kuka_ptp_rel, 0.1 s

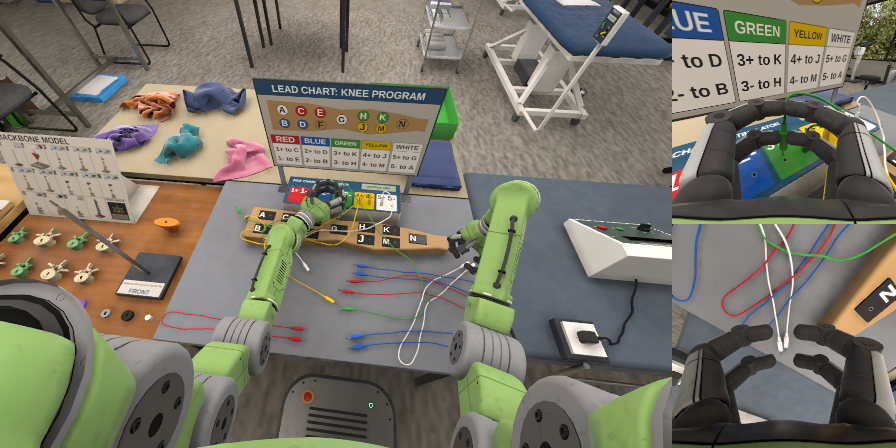R joints 15 -6 54 65 62 -150 8, 492 -311 871, 0 0 -100, 79 62 0, 20, tips 19 -18 131, 18 18 130, -18 18 130, -18 -17 130. L joints 0 -1 29 51 117 -37 -11, 699 69 896, 86 -50 0, -50 -86 0, 0, tips 19 6 130, 18 -5 131, -18 -10 129, -18 10 129. Torso joints 702. Base. Camera 105 8 1539, 57 6 -82, 11 -99 0

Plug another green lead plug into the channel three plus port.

R: GRIP(19.3)
L: PTP_REL {A1 -0.23, A2 -0.07, A3 -0.17, A4 0.14, A5 0.24, A6 0.22, A7 -0.36}
